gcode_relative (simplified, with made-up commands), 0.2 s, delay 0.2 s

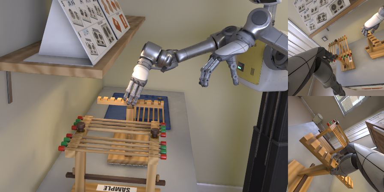R 736 114 292, 37 -6 -93, 36 93 8, 23, tips 16 34 137, 29 73 139, 8 75 141, -11 76 131. L 519 431 460, 0 0 -100, -100 0 0, 104, tips 9 10 133, 25 -112 135, 6 -113 135, -11 -113 131. Base. Camera 1093 1421 755, -28 -91 -31, -96 28 6

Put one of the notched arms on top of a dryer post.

T1 G91 G1 X-0.6 Y0.6 Z-4.7 A0.0 B0.0 C0.0 S8.7
